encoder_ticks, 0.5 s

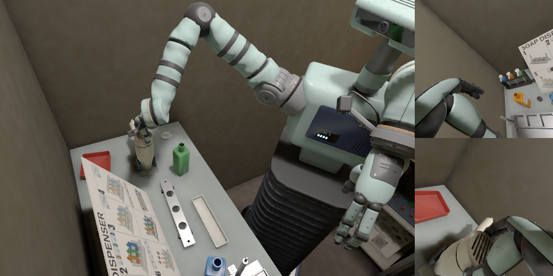R joints -15 128 -17 110 115 -86 166, 267 -590 162, 0 0 -100, -52 -85 0, 55, tips 12 5 105, 17 73 106, 3 72 106. L joints 135 38 -90 87 127 -95 106, 466 -36 439, 0 0 -100, -100 0 0, 81, tips 13 10 103, 18 -89 104, 3 -89 105. Torso joints 304. Base. Camera 749 -174 767, -68 -25 -69, -43 90 9
1879,3504,1849,3305,3358,1073,3940,55,12,5,105,17,73,106,3,72,106,3588,2485,1020,3043,3489,971,3251,81,13,10,103,18,-89,104,3,-89,105,304,0,0,2048

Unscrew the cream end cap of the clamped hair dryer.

2129,3589,1498,3463,2902,1488,3586,37,14,38,99,17,54,104,4,60,103,3588,2483,1020,3042,3489,971,3251,81,13,10,103,18,-89,104,3,-89,105,304,0,0,2048
